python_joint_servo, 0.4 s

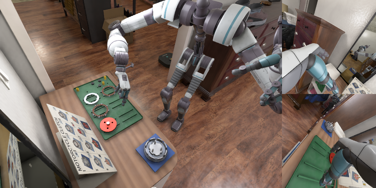R joints 64 56 -53 120 50 -52 -16, 659 -172 105, 37 -13 -92, 40 91 4, 78, tips 22 -9 153, 21 125 154, 9 55 93. L joints 47 56 24 138 52 -91 94, 598 407 558, 67 -50 -54, -64 -76 -9, 119, tips 21 13 152, 30 -130 154, 6 -130 154. Torso joints 448. Base. Camera 1135 363 899, -54 -41 -73, -64 76 5
right.servo_j([1.109, 0.985, -0.923, 2.101, 0.879, -0.903, -0.284])
right.gripper.move(0.078)
right.move_thumb(0.022, -0.009, 0.153)
right.move_index(0.021, 0.125, 0.154)
right.move_middle(0.009, 0.055, 0.093)
left.servo_j([0.820, 0.981, 0.424, 2.406, 0.907, -1.587, 1.633])
left.gripper.move(0.119)
left.move_thumb(0.021, 0.013, 0.152)
left.move_index(0.030, -0.130, 0.154)
left.move_middle(0.006, -0.130, 0.154)
torso.move(0.448)
base.move(0.000, 0.000, 0.000)

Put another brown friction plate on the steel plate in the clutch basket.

right.servo_j([1.008, 1.221, -0.907, 2.130, 0.961, -0.662, -0.475])
right.move_thumb(0.021, -0.009, 0.153)
right.move_index(0.021, 0.124, 0.154)
right.move_middle(0.009, 0.055, 0.092)
left.servo_j([0.821, 0.983, 0.422, 2.406, 0.905, -1.588, 1.634])
